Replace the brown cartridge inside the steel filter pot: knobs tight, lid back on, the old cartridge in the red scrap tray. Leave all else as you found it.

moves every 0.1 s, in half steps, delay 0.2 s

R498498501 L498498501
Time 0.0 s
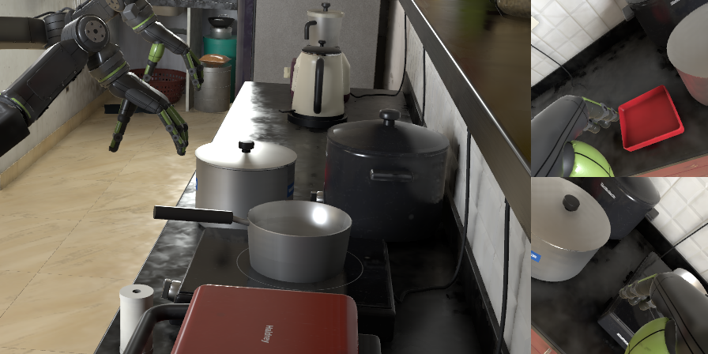C517 R451607634500600500599500514096t515488623i521606624m504606625r487607622l472604602e387596576 L451600733499600500401499486096t515512623i521394624m504394625r487393622l472396602e380582783

hold
Li501500500r500511501l500502501
Li502500500m501500500r500542494l502524507
Li502500500m502500500r502563467l506554496
Lr503549448l507560468
Ll505536455
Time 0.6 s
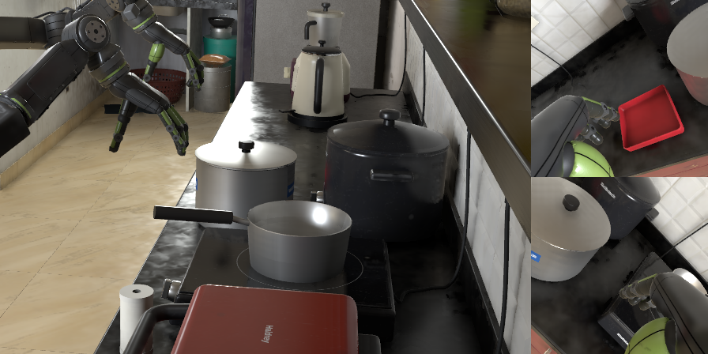C517 R451607634500600500599500514096t515488623i521606624m504606625r487607622l472604602e387596576 L451600733499600500401499486096t515512623i523395624m505394625r488440612l474426609e380582783

Ll501509466
Ll500499485
Lr500499495
Ll500500497
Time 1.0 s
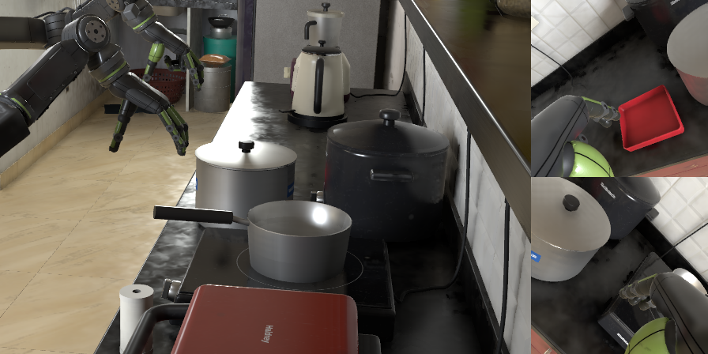C517 R451607634500600500599500514096t515488623i521606624m504606625r487607622l472604602e387596576 L451600733499600500401499486096t515512623i523394624m506394625r490461570l478461562e380582783

Ri501500500r500489501l500498501
Ri502500500m501500500r500458494l502476507
Rm502500500r502437467l506446496
Rm502500500r503451448l507440468
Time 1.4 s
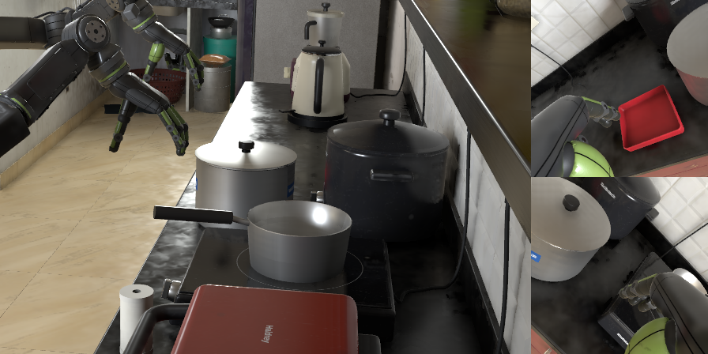C517 R451607634500600500599500514096t515488623i522605624m504606625r487598623l472602604e387596576 L451600733499600500401499486096t515512623i523394624m506394625r490460566l478461559e380582783

Ri501500500l505464455
Rl501491466
Rl500501485
Rr500501495
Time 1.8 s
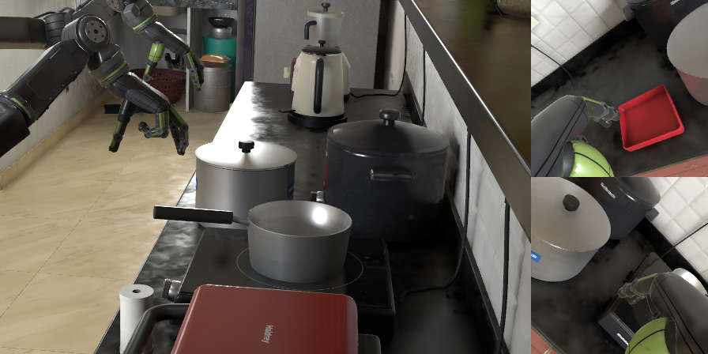C517 R451607634500600500599500514096t515488623i523605624m506606625r490539572l479538569e387596576 L451600733499600500401499486096t515512623i523394624m506394625r490460566l478461559e380582783

Rl500500497 B503500499
B510498497
B520497493
B530495490
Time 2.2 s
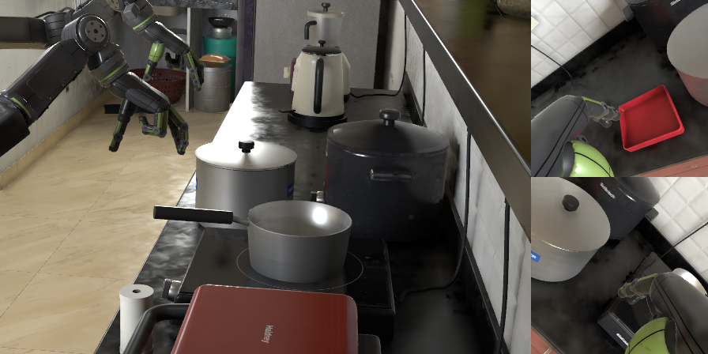C517 R452607633500600500599500514096t515488623i524605624m506606625r490540566l478539560e388596576 L452600733500600500401500487096t515512623i523394624m506394625r490460566l478461559e382582783

B539494487
B546492485
B551491483
R497498500 B553491483
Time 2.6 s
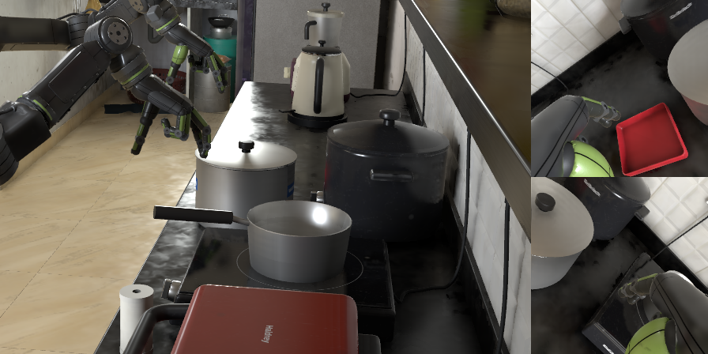C517 R464607629500600500599500511096t515488623i524605624m506606625r490540566l478539559e397596574 L467600728500600500401499490096t515512623i523394624m506394625r490460566l478461559e395582781

B554491483
B553491483
B549492483
B544493485
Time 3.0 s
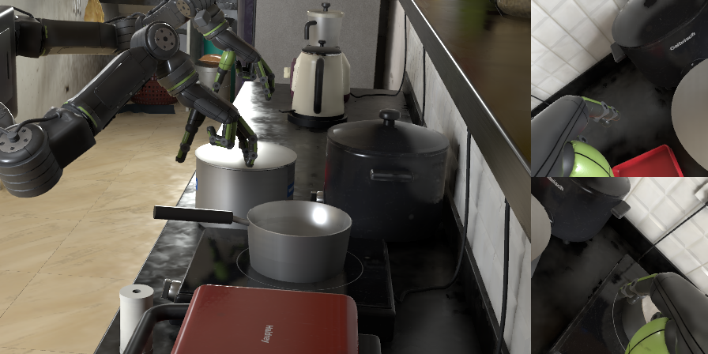C517 R487607619500600500600500505096t515488623i524605624m506606625r490540566l478539559e418596567 L496601718499600500400499496096t515512623i523394624m506394625r490460566l478461559e429582774

B537494488
B529495491
B519497493
B509499497
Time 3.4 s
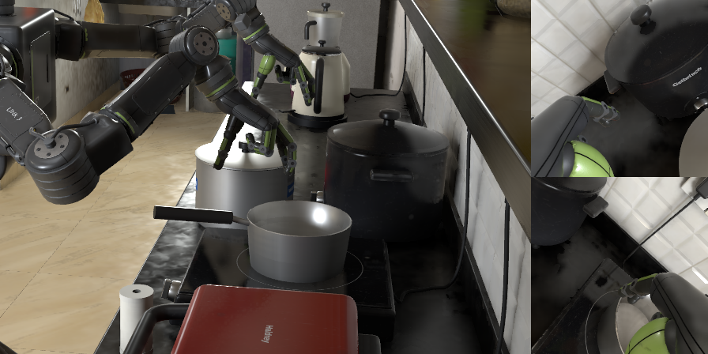C517 R501608612499600500600500501096t515488623i524605624m506606625r490540566l478539559e430596563 L514601710499600500400499499096t515512623i523394624m506394625r490460566l478461559e449582769

L492496503
hold
hold
hold
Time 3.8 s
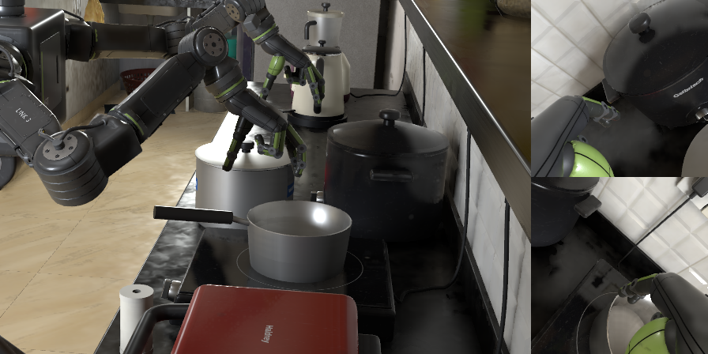C517 R502607611500600500600500501096t515488623i524605624m506606625r490540566l478539559e431596562 L515600709499600500400499500096t515512623i523394624m506394625r490460566l478461559e452582769

hold
hold
hold
hold
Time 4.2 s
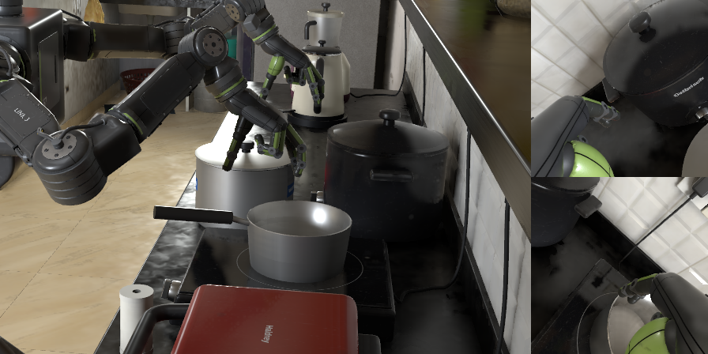C517 R503607611500600500600500501096t515488623i524605624m506606625r490540566l478539559e432596562 L516601709499600500400499500096t515512623i523394624m506394625r490460566l478461559e452582768

hold
R486496495500502500500t500503501i500496501m500496500 L490500490500504500500t500497501i500504501m500503500
R470494487500504500500t500512501i500485501m500488500 L479504476500510500500t500488501i500515501m500512500
R448488477500508500500m500488500 L463506458500520500500m500512500
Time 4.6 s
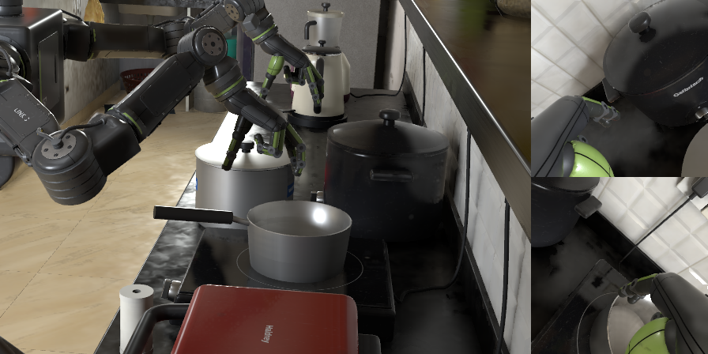C517 R502607611500600500600500500096t515488623i524605624m506606625r490540566l478539559e432596562 L516600709499600500400499500096t515512623i523395624m506394625r490460566l478461559e452582768

R430484467500512500500t500512500i500489500m500488500 L451508442500526500500t500488500i501511500m500512500
R418484461500514500500t500506500i500496500m500495500 L443510430499530498500t500489500i501511500m500512500
R414484459500514500500t500506500i500496500m500495500 L439512426499532498500t500488500i500505500m500512500
R420484463498514501500t500506500i500498500 L443510430500532500500t500494500i500504500m500505500
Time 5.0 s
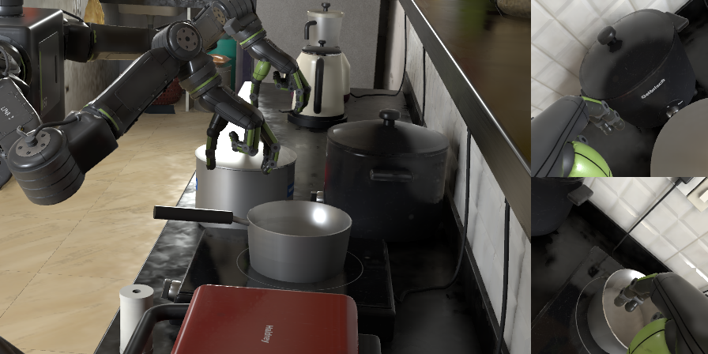C517 R491605605500600501600500493073t515502624i524589626m506591625r490540566l478539559e424594556 L508602699499600500401499516073t515498624i524411626m506409625r490460566l478461559e453583767

R428484467498514501500t501523499i499490500m500489499r500500498l501501498 L449510438500528500500t500496500i500502500m500503500
R448488477500510500500t500508500i500496500m500496500r500500499l501500500 L465508456500520500500t500490499i499507499m500505499r500500499
R465492486500506500500t500495500i500502500m500501500r500500501 L477504472500514500500t500499500i500502500m500502500r499500500
R482496496r500500501l500500501 L488500487r500500501
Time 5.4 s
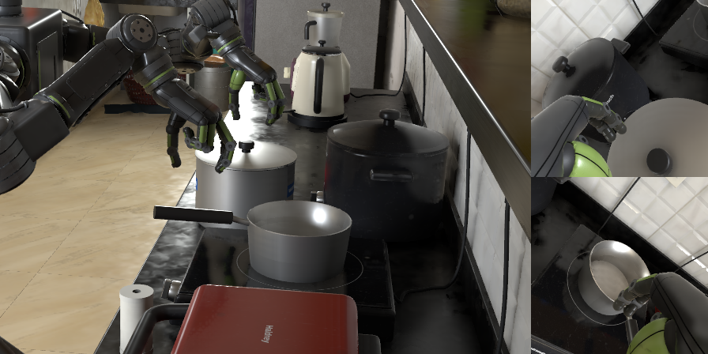C517 R474602596501600500598499483047t516519624i523581626m506582625r490540565l479539558e406587546 L496605683500600500407500538052t515486624i524419625m506419625r490460566l478461559e455587761

R493496500 Lr500500501
Li500499500
L498498504
hold
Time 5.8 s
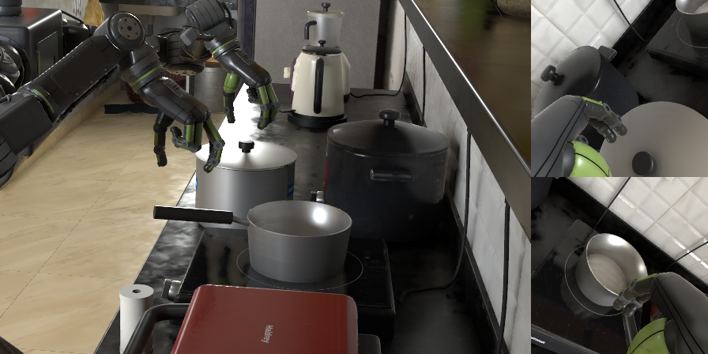C517 R472602596500600500598500482063t515508624i523586626m506586625r490540566l479539559e404586545 L494605681500600500409500541053t515488624i524419626m506419625r490460566l478461559e455587760

hold
R497496502 L497496502
R497494502 L496496505
hold
hold
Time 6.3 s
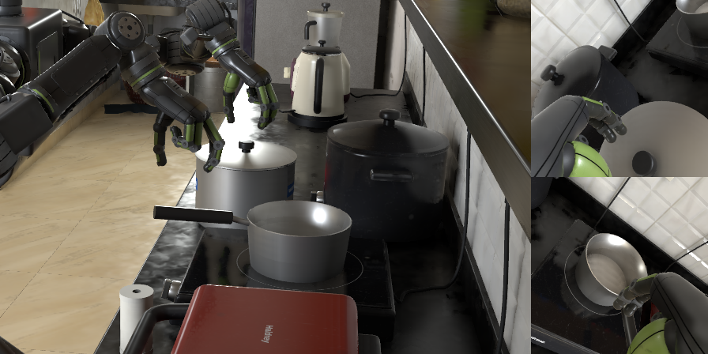C517 R471602596500600500598500482063t515508624i523586626m506586625r490540566l479539559e404586545 L494605682500600500409500540054t515488624i524419626m506419625r490460566l478461559e455587760

R497498502
hold
L497504500t500495500i500505500m500505500
L499518498
L500532497t500495500i500505500m500505500e496512505
L500540497t500496500i500505500m500505500
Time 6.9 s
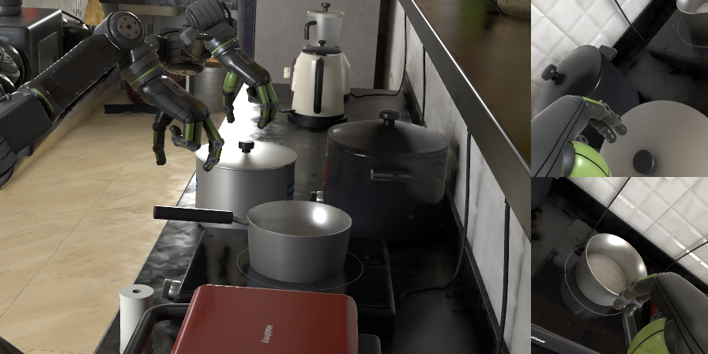C517 R471601596500600500598500482063t515508624i523586626m506586625r490540566l479539559e404585545 L494606682500600500409500540049t515486624i524422626m506422625r490460566l478461559e455588761

L502540499t500496500i500506500m500505500
L500536500t500496500i500506500m500505500
L500526500t500496500i500506500m501505500
Lt500496500i500506500m501505500
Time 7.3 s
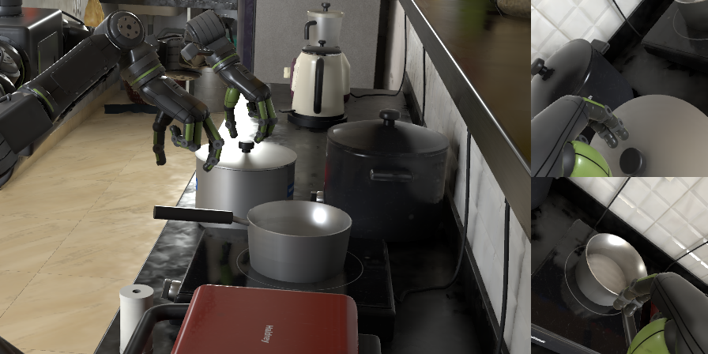C517 R471602596500600500598500482063t515508624i523586626m506586625r490540566l479539559e404585545 L494614681500600500409500540039t515481624i524427626m506428625r490460566l478461559e454591761

Lt500496500i500506500m500505500
L497498502t500501500i500506500m500505500
Lt500501500i500506500m500505500
Lt500493499i499503499m500502499r500500499
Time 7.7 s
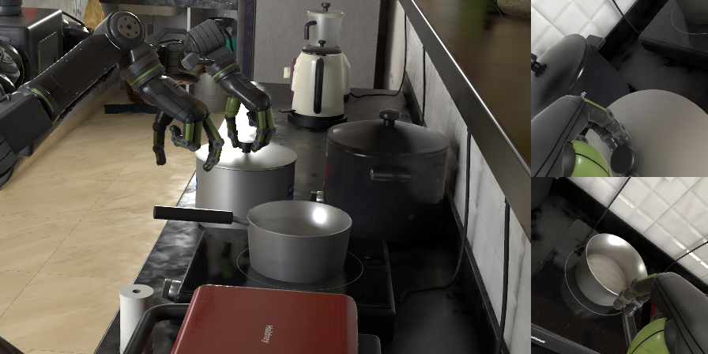C517 R471601596500600500598500482063t515508624i523586626m506586625r490540566l479539559e404585545 L495617681500600500409500540028t515477625i524435626m507434625r490460566l478461559e454593761

Lt501480495i499506497m499505497r500500497l501499498
Lt502470491i498510496m499509495
Lt503470490i498513495m499512495r500500497l501499497
Li498515495m500513495r500500497
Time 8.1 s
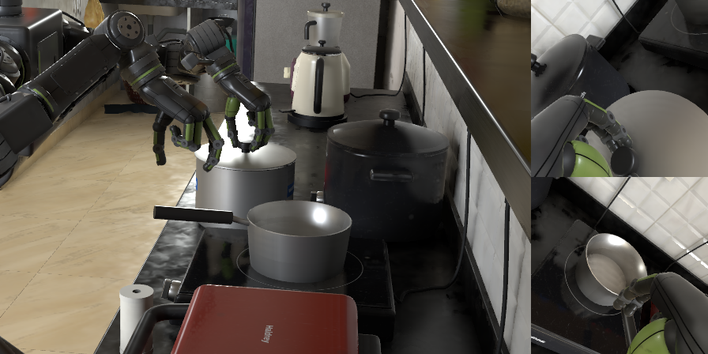C517 R471602596500600500598500482063t515508624i523586626m506586625r490540566l479539559e404585545 L494617681500600500409500540025t515476624i524437625m506436625r490460565l479461559e454593761

Lr500500497l500500498
Lr500500497l500500498
Lr500500497l500500498
L498490501
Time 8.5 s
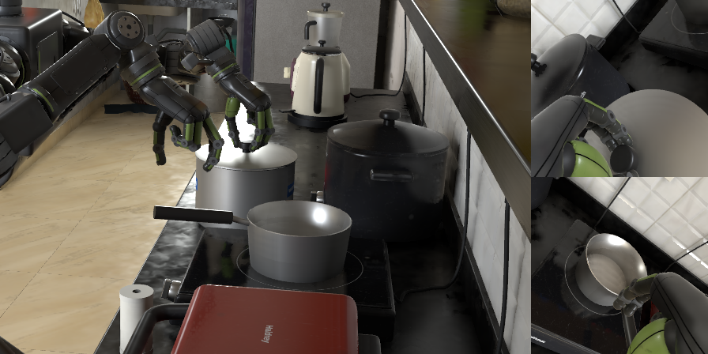C517 R471601596500600500598500482063t515508624i523586626m506586625r490540566l479539559e404585545 L495617681500600500408500540023t515475624i525437625m506436625r490460561l479460555e454593762

L498474501r500499497l500499498
L501454514498498501500
L503442540498492501500
L513444568500486500500m499514494r500499499l500499499
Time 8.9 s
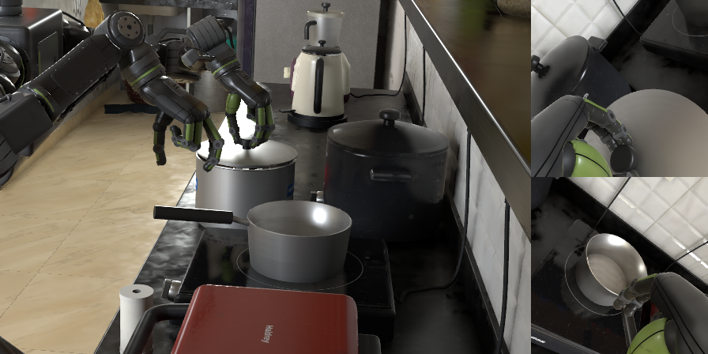C517 R471602596500600500598500482063t515508624i523586626m506586625r490540566l479539559e404585545 L495614681500600500408500540023t515474624i525438625m507436625r490459558l478459553e454592761

L534462585499484498500
L550480593500482500500
L554492592500480500500r499499499
L556496591500480500500
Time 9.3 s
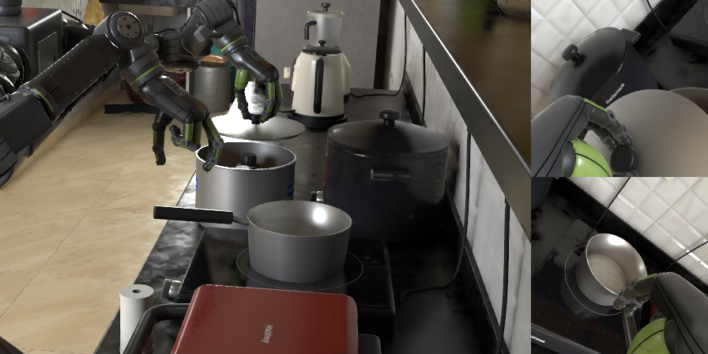C517 R471601596500600500598500482063t515508624i523586626m506586625r490540566l479539559e404585545 L500605695500600499405500531023t515474624i525438625m506436625r490458557l478458551e452587768

L560498593500480500500
L564498592500480500500e485490524
L567496592502478499500
L570496590502480499500
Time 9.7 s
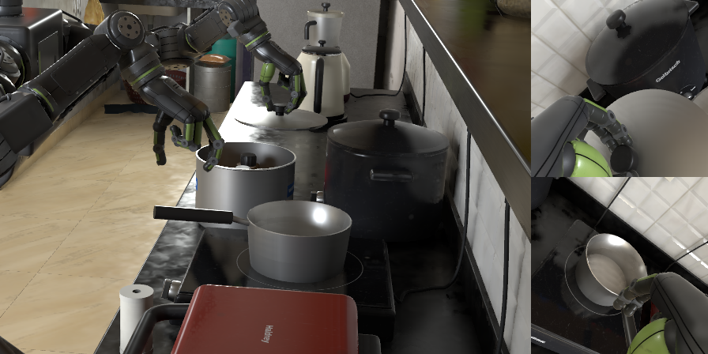C517 R471601596500600500598500482063t515508624i523586626m506586625r490540566l479539559e404585545 L513605714499600499401499516023t515474624i525438625m506436625r490458556l478458551e448587775

R498498501 L576496588502480499500
L582504589499480498500
L585518586499480498500
L573546573502484499500
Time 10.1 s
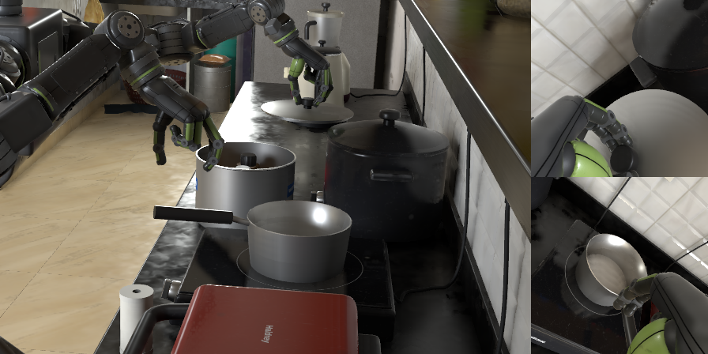C517 R471601596500600500598500482063t515508624i523586626m506586625r490540566l479539559e404585545 L529605734499600500400499501023t515474624i525438625m506436625r490458556l478458551e447584776

L548580547502488499500
L524606525
L508612507500498497500e490550500
L500606500e488546501
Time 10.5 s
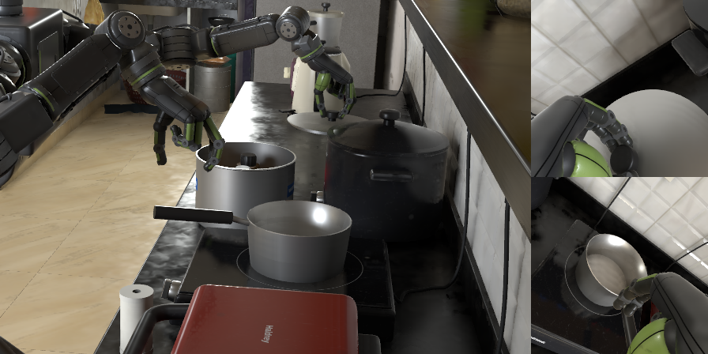C517 R472601596500600500598500482063t515508624i523586626m506586625r490540566l479539559e404585545 L543618747498600499400498490023t515474624i525438625m506436625r490458556l478458551e450586772

L497600500t504472491r500499500e490542497
L496586498
L498560497
L497532500
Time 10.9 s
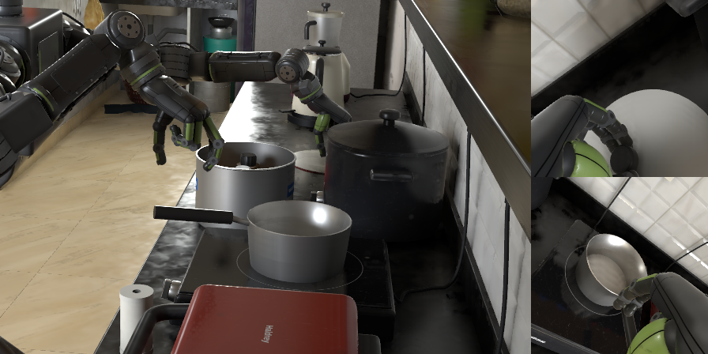C517 R471601596500600500598500482063t515508624i523586626m506586625r490540566l479539559e404585545 L544641748499600500400499490023t515475624i525438625m506436625r490457556l478458551e448596772

L498510501
hold
hold
hold
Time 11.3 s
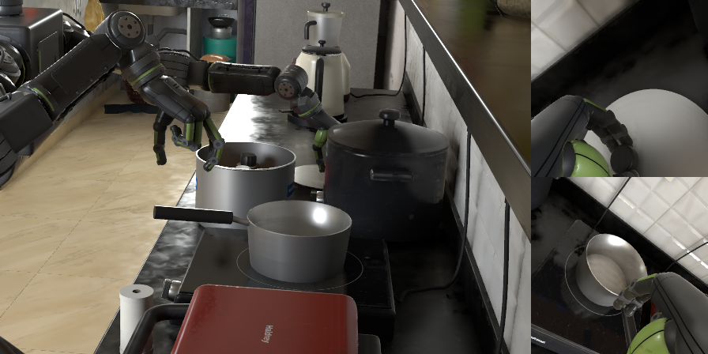C517 R471601596500600500598500482063t515508624i523586626m506586625r490540566l479539559e404585545 L544648748500600499400500490023t515475624i525438625m506436625r490457556l478458551e447600771

hold
hold
L499496498
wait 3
L497498500
L497502500
L498508501
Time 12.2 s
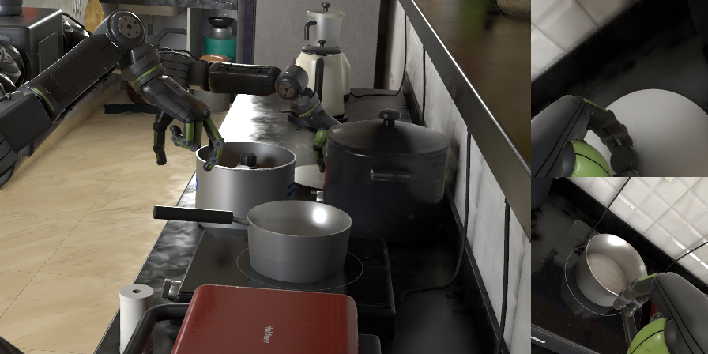C517 R471601596500600500598500482063t515508624i523586626m506586625r490540566l479539559e404585545 L544648747500600500400500490023t515475624i525438625m506436625r490457556l478458551e447600770

L498508501
L497508500t505472490i496515494
L497508500
L498508501
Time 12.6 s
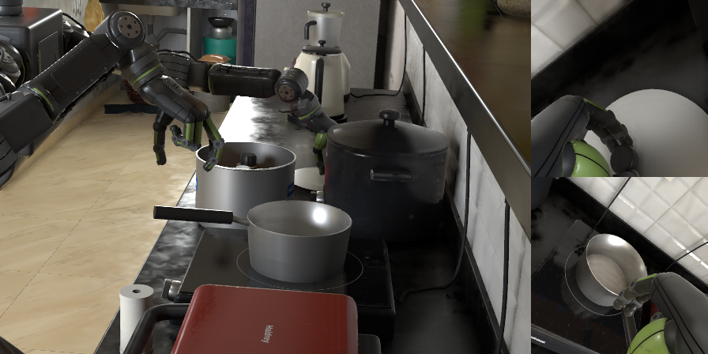C517 R471601596500600500598500482063t515508624i523586626m506586625r490540566l479539559e404585545 L544650747499600500401499490023t515475624i525438625m506436625r490457556l478458551e447601770

L498496501
hold
L498496501
Lt501471490i498515495m500512495
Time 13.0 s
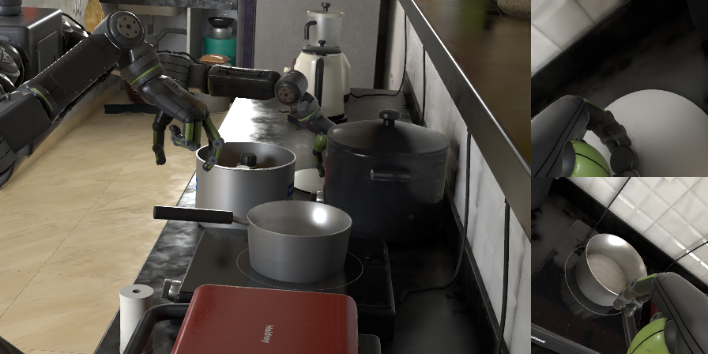C517 R471601596500600500598500482063t515508624i523586626m506586625r490540566l479539559e404585545 L544651747500600500400500490023t516475624i523437625m506437625r490457556l478458551e447601770

hold
hold
L498498501t501478493i499512496m500509496
Lt500492499i500504499m500503499
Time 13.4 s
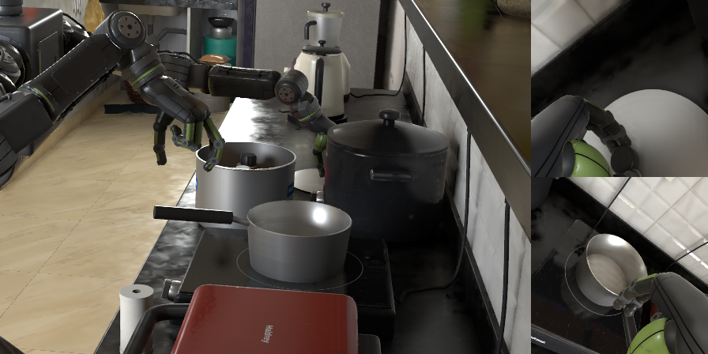C517 R471601596500600500598500482063t515508624i523586626m506586625r490540566l479539559e404585545 L544651747500600499400500490023t517475624i523437625m506437625r490457556l478458551e447601770

L497500500t500501500i500499500m500499500
Lt500503500i499497500m500497500
Lt501504500i499495500m500495500
Lt500510500i500486500m500487500r500502503l501502502
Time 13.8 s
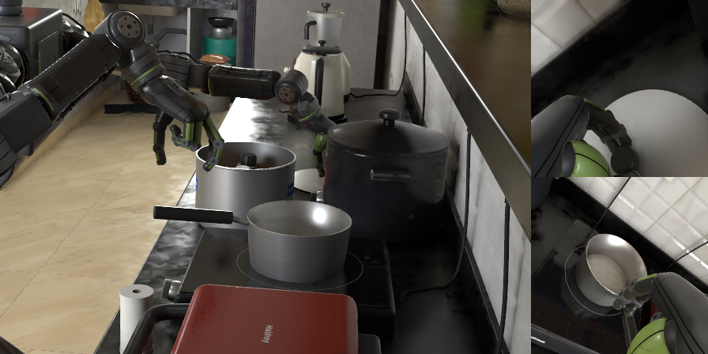C517 R471601596500600500598500482063t515508624i523586626m506586625r490540566l479539559e404585545 L544651747500600499401500490026t517477625i524436626m506435625r490457556l478458551e447601770

Lt499507500i500489500m500489500r500503504l500501503
Lt498503500m500494500r500500505l501502506
Li500499500r500500504
Lt499499500i501500500r500500502l500500503
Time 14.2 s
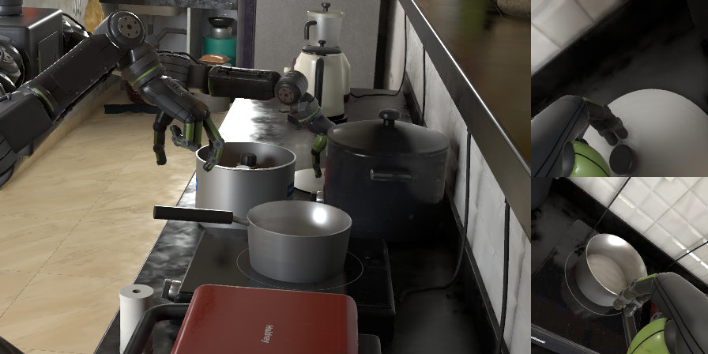C517 R471601596500600500598500482063t515508624i523586626m506586625r490540566l479539559e404585545 L544651747500600499400500490047t517485625i523423626m507423625r490459559l478460554e447601770

Lr500500502l500500502
Lt500499500r500500502
L498494501r500500502
L497478502r500500502l501500501
L497458502
